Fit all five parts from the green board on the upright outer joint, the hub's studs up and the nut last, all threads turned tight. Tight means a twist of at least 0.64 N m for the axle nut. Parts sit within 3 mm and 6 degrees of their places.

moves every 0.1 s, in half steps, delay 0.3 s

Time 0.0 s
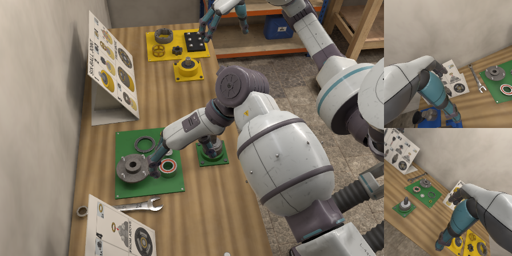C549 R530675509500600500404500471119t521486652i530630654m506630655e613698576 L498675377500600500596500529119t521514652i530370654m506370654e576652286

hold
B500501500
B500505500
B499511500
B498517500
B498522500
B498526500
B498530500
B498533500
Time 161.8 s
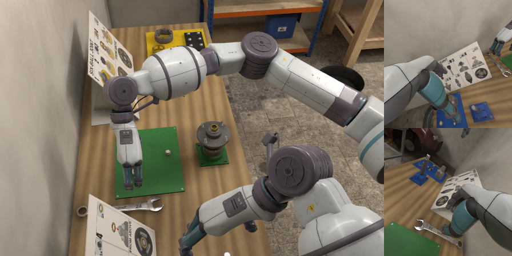C549 R459722399496600495512496401050t521523653i530593655m506593655e553674476 L516675329500600500596500529119t521514652i530370654m506370654e595651238

done
